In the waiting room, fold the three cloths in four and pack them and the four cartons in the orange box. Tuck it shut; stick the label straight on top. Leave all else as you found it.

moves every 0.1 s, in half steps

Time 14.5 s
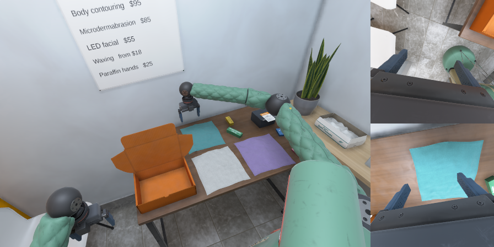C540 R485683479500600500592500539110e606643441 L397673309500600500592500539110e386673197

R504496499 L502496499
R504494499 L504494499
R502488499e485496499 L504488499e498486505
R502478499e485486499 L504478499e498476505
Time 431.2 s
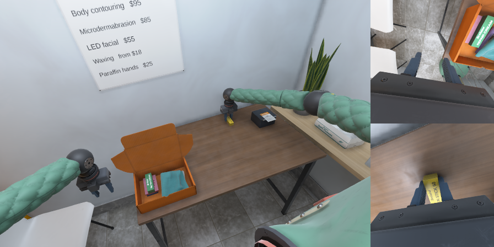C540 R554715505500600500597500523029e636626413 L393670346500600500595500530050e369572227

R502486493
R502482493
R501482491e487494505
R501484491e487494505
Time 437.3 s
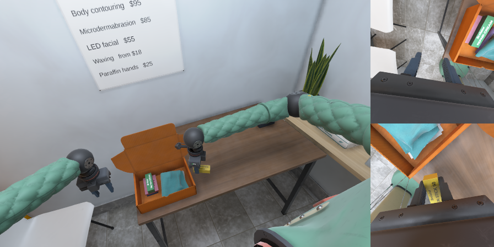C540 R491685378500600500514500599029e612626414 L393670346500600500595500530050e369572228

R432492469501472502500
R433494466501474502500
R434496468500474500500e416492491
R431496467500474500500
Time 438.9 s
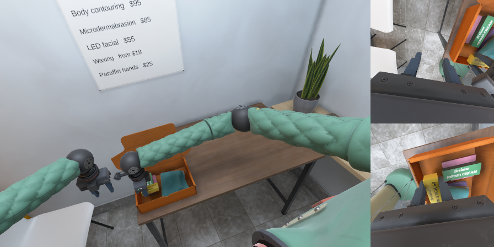C540 R429691355500600500469500595029e549625396 L393670345500600500595500530050e369572228

R485560493
R498552501
R504536499
R504518501
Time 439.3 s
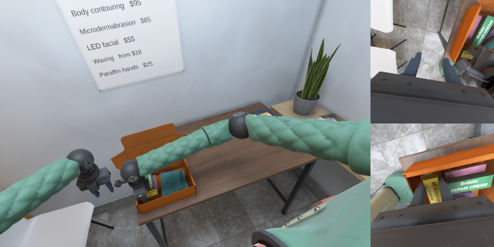C540 R427702354500600500469500595029e548631392 L393670346500600500595500530050e369572228

hold
hold
R501496497
hold
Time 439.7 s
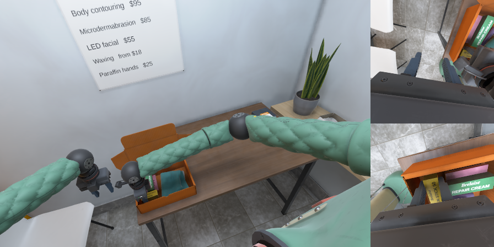C540 R427703354499600500469500595029e548631392 L393670345500600500595500530050e369572228

hold
R504500499
R504504499e489500491
R502512499
R503516501
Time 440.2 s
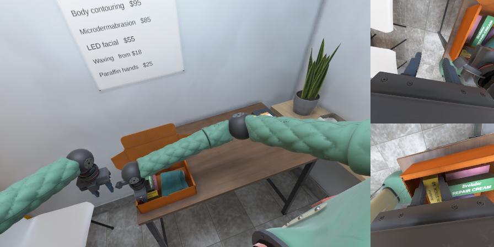C540 R427705354499600500469500595029e548631392 L393670346500600500595500530050e369572228

R502520499
R503520501
R502520499499498498500
R503518501
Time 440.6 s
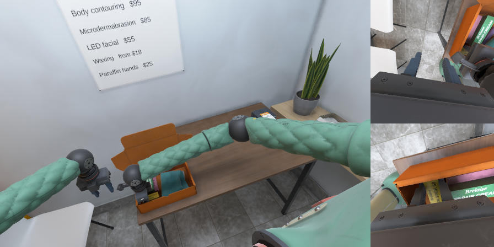C540 R427710355500600500469500595029e547634390 L393670345500600500595500530050e369572228

R502514499500500500500
R502508499
R502502499
hold
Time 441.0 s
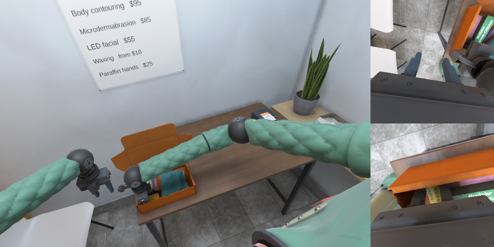C540 R427712355500600500469500595029e547635389 L393670346500600500595500530050e369572228

hold
hold
R504498499
R504502499
R503506501
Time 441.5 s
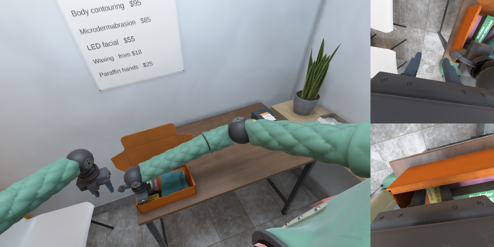C540 R427713355500600500469500595029e547635389 L393670345500600500595500530050e369572228

R503508501
R502506499
hold
R504496499
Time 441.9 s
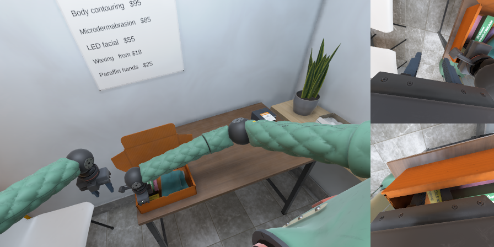C540 R427714355500600500469500595029e547636389 L393670346500600500595500530050e369572228

hold
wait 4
R501496497
R501496497500502500507
hold
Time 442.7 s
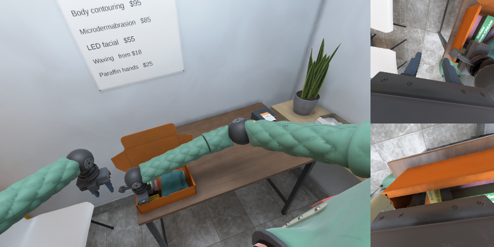C540 R427714355500600500470500595029e547636389 L393670345500600500595500530050e369572228

hold
hold
hold
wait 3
R502488499
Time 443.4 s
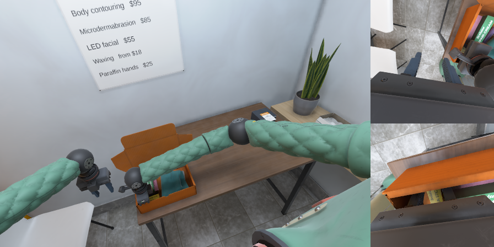C540 R427714355500600500470500595036e547636389 L393670345500600500595500530050e369572228

R502476499
R502462499
R504454499503498501500
R504446499
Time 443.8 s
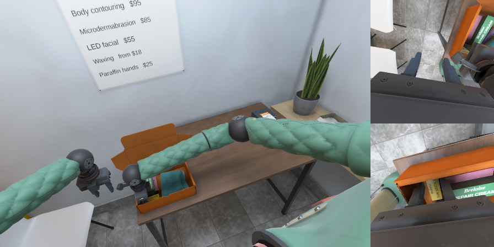C540 R427707355500600501469499595036e548633390 L393670346500600500595500530050e369572228

R504440499
R504440501
R506444500
R513448502e497476510
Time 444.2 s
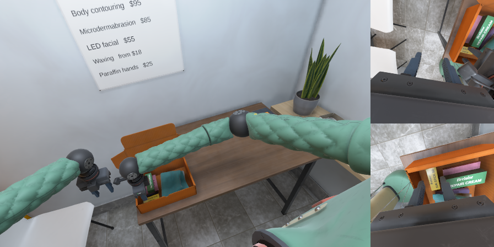C540 R428695355500600501469499595036e548629393 L393670346500600500595500530050e369572228

R518450504e500476513
R518462504
R516472503
R511484502
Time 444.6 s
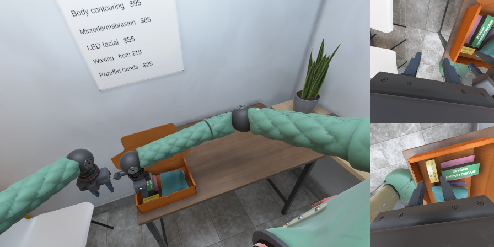C540 R431689356499600501469499595036e550625397 L393670346500600500595500530050e369572228

hold
hold
hold
R516488503 L502492499500506500500
R534480507 L503486501500512500497
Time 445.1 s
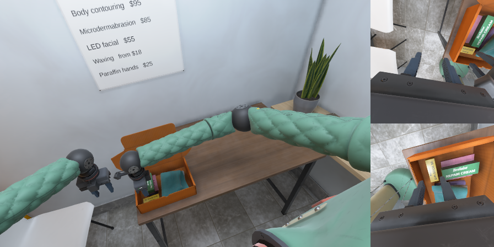C540 R432688356500600501469499595036e552624398 L393670346500600500596500529050e369572228

R554468515 L503478503500518500500
R569462521 L504474505501524502497
R578454524 L502472506501528502500
R581452527497500499500e562480538 L500470506500530500500
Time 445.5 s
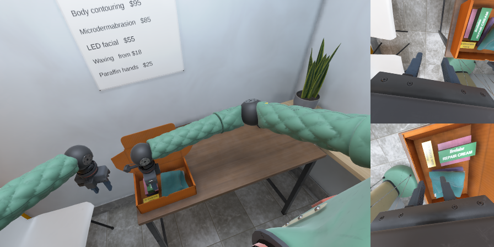C540 R445681360499600501469499595036e564622405 L393665347500600500599500513046e369572228

R579452528 L499470509500532500500
R576454529 L499472511500532500496
R575456527 L499472511500532500500
R569456527 L499474511500532500500e498488526
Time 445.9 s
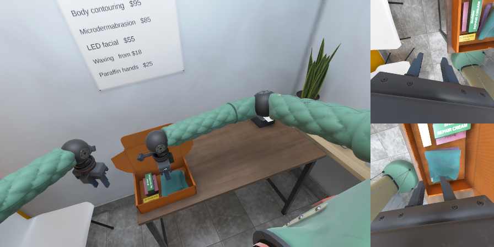C540 R458673365500600500469500595036e578618412 L392661349500600500600500493042e369571228

R569456527 L500474513501532502500
R564458526 L501474515501532502500
R565460528 L501474515498532501500
R561458530 L501474515498532501497
